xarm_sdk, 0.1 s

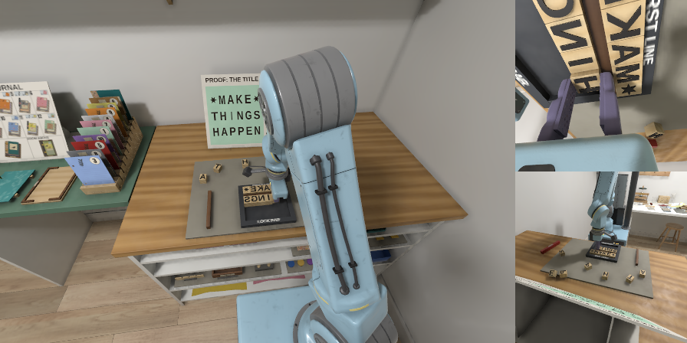R 461 63 50, 0 0 -100, 100 0 0, 29. Camera 20 175 620, 68 -8 -72, -12 -99 0
arm.set_servo_cartesian([461.3, 63.5, 50.2, 179.8, -0.1, 90.1])
arm.set_gripper_position(339)

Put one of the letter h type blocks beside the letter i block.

arm.set_servo_cartesian([462.2, 64.5, 44.5, 179.8, -0.2, 90.1])
arm.set_gripper_position(0)
